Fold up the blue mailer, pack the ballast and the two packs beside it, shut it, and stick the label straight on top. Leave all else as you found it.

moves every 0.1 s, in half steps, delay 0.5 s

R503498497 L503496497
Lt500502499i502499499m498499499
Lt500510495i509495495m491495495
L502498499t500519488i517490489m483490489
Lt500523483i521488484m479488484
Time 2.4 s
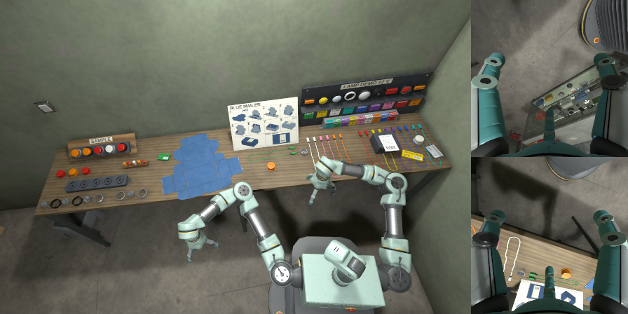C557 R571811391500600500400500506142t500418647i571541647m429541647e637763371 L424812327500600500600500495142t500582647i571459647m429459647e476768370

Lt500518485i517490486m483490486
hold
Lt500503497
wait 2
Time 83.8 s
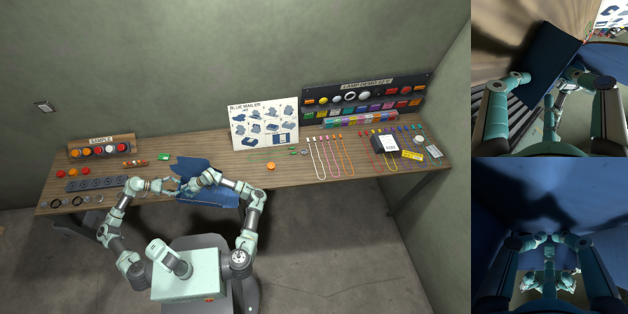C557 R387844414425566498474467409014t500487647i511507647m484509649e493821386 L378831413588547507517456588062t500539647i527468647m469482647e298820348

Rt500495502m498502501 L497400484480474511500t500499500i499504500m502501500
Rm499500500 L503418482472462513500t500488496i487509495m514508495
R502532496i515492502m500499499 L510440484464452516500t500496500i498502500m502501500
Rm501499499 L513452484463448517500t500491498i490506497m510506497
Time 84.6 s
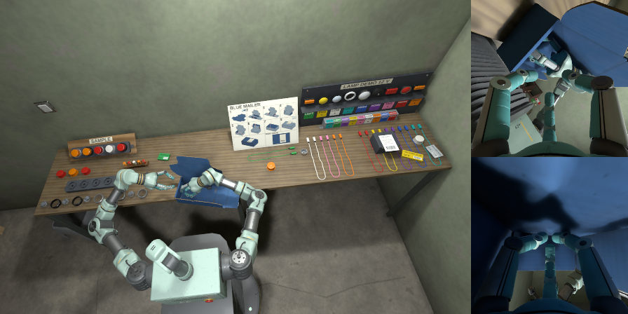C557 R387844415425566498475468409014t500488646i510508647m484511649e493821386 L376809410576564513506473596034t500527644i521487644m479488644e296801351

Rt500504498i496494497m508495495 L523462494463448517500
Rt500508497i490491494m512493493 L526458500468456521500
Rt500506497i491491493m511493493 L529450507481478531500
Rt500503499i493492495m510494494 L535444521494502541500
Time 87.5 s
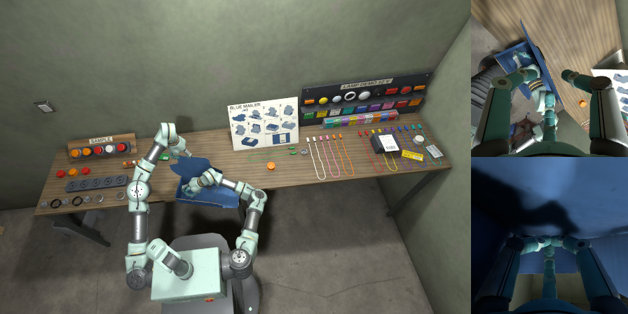C557 R388845415425566498474468409000t500495642i504506644m491505645e493822386 L401777436503598517507483598046t500531646i527485647m474485646e368746369

Lt500498500i497502499m502501500
Ri503497501 Lt500496499i493504498m505503499
Rt500495503i503498501m501500500 Lt500499500i498501500m501501500
Ri504498501 Lt500495499i494503498m506504498
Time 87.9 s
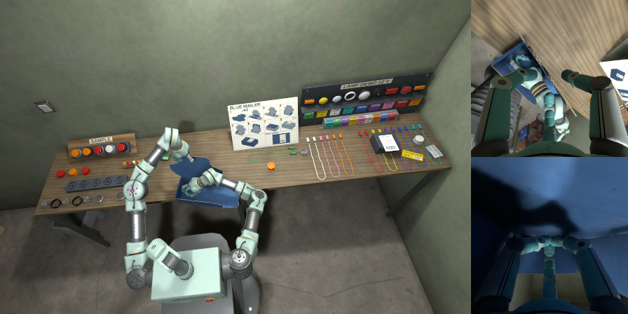C557 R388845415425566498474468409000t500495642i504507644m491505645e493822386 L402787435504599517517483597046t500531646i527485647m474485646e359750371

Rm501500500 Lt500488496i485508494m515509494
Rt500494504m501500500 Lt500496501i498501501m503502501
Ri505498502m500500499 Lt500499500i498501500m501501500
Lt500492497i491506496m509505496
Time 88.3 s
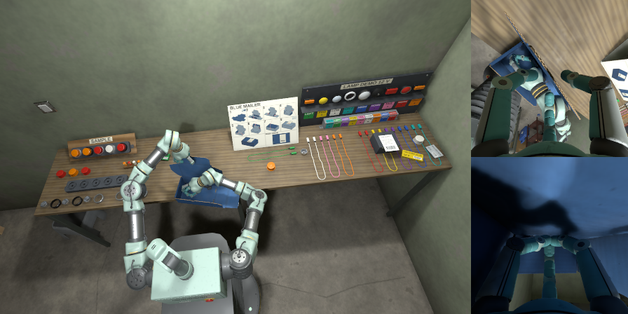C557 R388845415425566498474468409000t500495642i504506644m491505645e493822386 L402787434504598517517482597039t500528646i523487646m476486646e358750371

Rm501500500 Lt500500501i501500502m499499502
Rt500495503i504498501 Lt500502502i502499502m498499502
Ri503497501m502499499 Lt500498500i497502499m503502499
Ri503498501m502499499 Lt500485494i483510490m517510490
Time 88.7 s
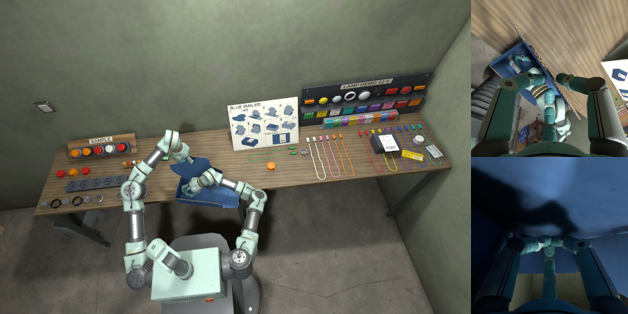C557 R388845415425566498474468409000t500495642i504507644m490506646e493822386 L402787434504598517517482597023t500521645i516491645m484491645e358750371

Ri504498501m501499499 Lt500500501i501499502m499499502
Lt500503501i505497503m495497503
Lt500496498i497502498m503501498
Ri503497501m502499499 Lt500483491i480511487m520511487
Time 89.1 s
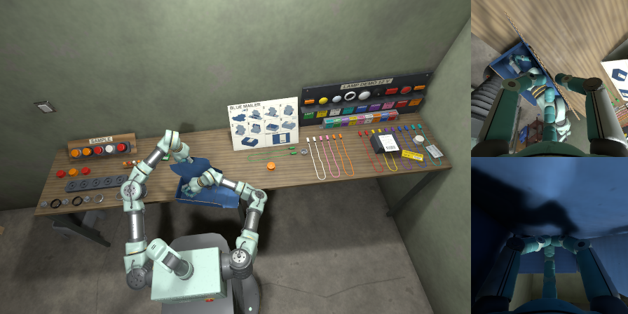C557 R388845415425566498474468409000t500495642i504507644m490506646e493822386 L402787434504598517516482597022t500521646i515491646m484491645e358750371

Rt500496503i502497501m503498499 Lt500479489i475514482m525514482
Lt500483491i482511486m518510487
Lt500485492i484510488m516509489
Ri503497501m502499499 Li483510488
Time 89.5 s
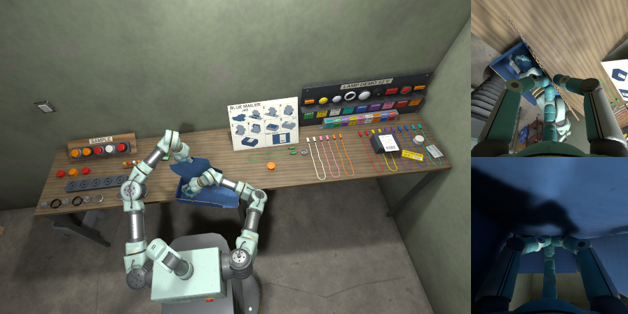C557 R388845415425566498474468409000t500495642i504507644m490506646e493822386 L402787434504598517516482597014t500518645i512493645m488493645e358750371

Rt500495503i504498501m501500499 Lt500483490i481511486m518511487
Rm501500500 Lt500482490i481512485m519511486
Rt500494504i505498502m501500500 Li480512484m519511485
Lt500482489
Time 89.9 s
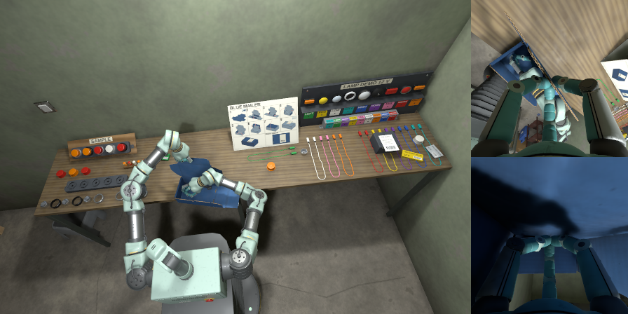C557 R388845415425566498474468409000t500495642i504507644m490505646e493822386 L402787434504598517516482597000t500512644i505497641m495497641e358750371

Rm500500499 Lm520512485
Ri505499502 Lt500482489
Rm500501500
Rt500493504m500500501
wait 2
L496504488514500499500
L494508479527500496500
L497516490541500493500
L501526514547500491500e422548509
Ri505499502 L506542539548500490500
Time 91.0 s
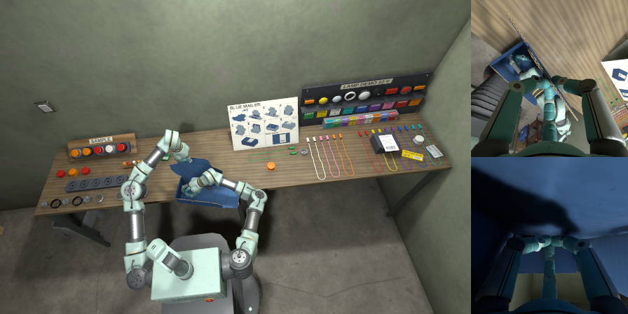C557 R388845415425566498474468409001t500495643i504507644m489506647e493822386 L402787434504598517517483597000t500512644i505497642m495497642e358750371

L509560557548498490500t500480488
L509576559544498491500
L509590557542500492500i480510485m519509486
L509596549538500493500
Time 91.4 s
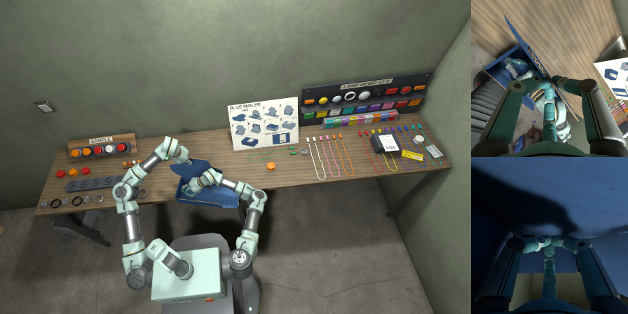C557 R388845415425566499474468409002t500494643i505507644m489506647e493822386 L402788433507593535516464592000t500513645i505497642m495497642e346752371

L509594544533500494500
L509594534529500495500m519510485
L507594525525500496500
L507596518522500495500
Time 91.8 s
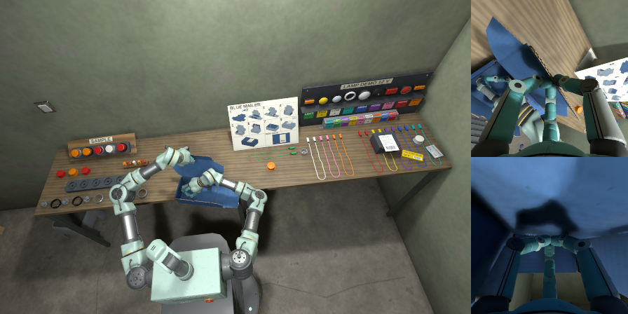C557 R388845415425566498474468409002t500495643i505507644m489506647e493822386 L404796444511580559513440579000t500513645i505499642m495499641e338763374

L503596510517500496500
R500520490 L497574505513496497500
R500516490 L487544503506488498500e500528503
R500514490 L477518503503482497500e503494500
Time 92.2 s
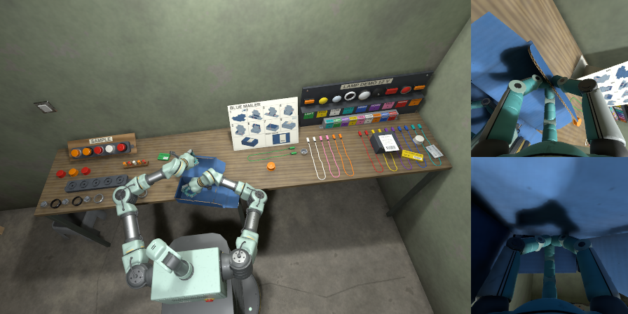C557 R388845415425566498474468409002t500495643i505507644m489506647e493822386 L405811451513568572511427567000t500512644i505498642m495498642e335777376

R500514487 L470504504502478499500e504478499
L467502503500478500500e507474499
R500516487 L467502503498478501500e511478501
R501516489 L467500503498476501500e511480501
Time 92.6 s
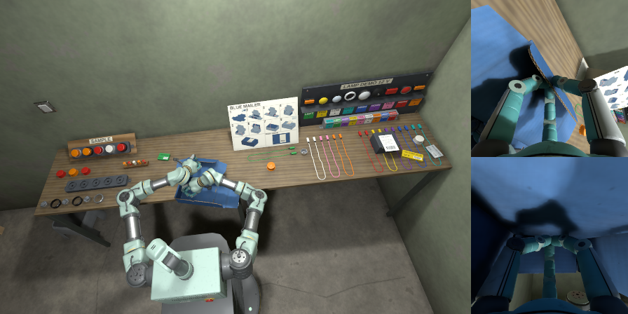C557 R388845415425566498474468409002t500495643i505507644m489506647e493821386 L405823453512562578508421561000t500512644i505498642m495498642e334787377

R503516488 L468500502500478500500e511480501
L476500502500482500500e507482499
L484500500e506492501
R502518493
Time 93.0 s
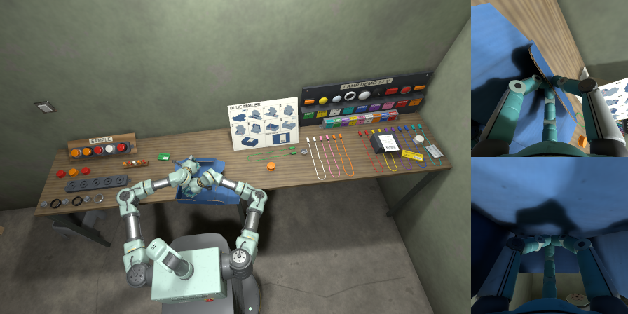C557 R388845414425566498474468409002t500494643i505507644m489506647e493821386 L400824454503561579501421561000t500512644i505498642m495498642e335783377

R502522493 Lt500484491i483509487m517509487
R502524493 Lt500493496i492504495m507504495
Lt500501500i501500500m499500500
Lt500502500i502499500m499499500
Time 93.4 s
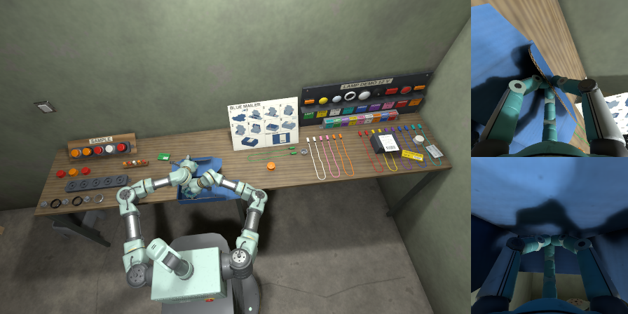C557 R388845413425566498474468409002t500494643i505507644m489506647e494822385 L396824454496561579495421561000t500512644i505498642m495498642e336779377

Lt500502500i502498500m498498500
hold
L497498500t500500499i501499500
L498470494489500499500t500505500i508495502m492495502e506466495
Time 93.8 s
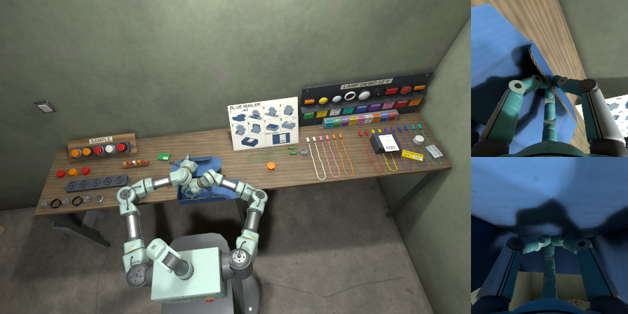C557 R388845413425566498474468409002t500494643i505507644m489506647e494822385 L396824454495561579495421561001t500513645i506498642m494498642e336779377

L497436487476500499500i508495503m493495503e511432488
L500402477468500498500t500511500i512492503m488492503e516408482
L501388469466500496500t500507500i507495502m492495502
L501384463466500496500t500512500i510494501m489494501
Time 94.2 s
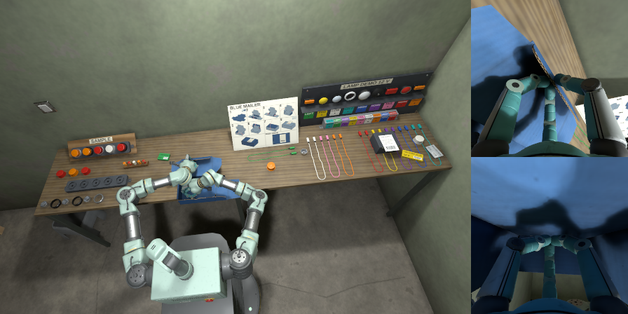C557 R388845413425566498474468409002t500495643i505507644m489506647e494822385 L396824454495561579495421561008t500518645i508496642m492496642e336779377

L503386462469502497500m492496501
L503414469478502498500t500501501i506497501
L502450480t500496501
L501482492494500499500
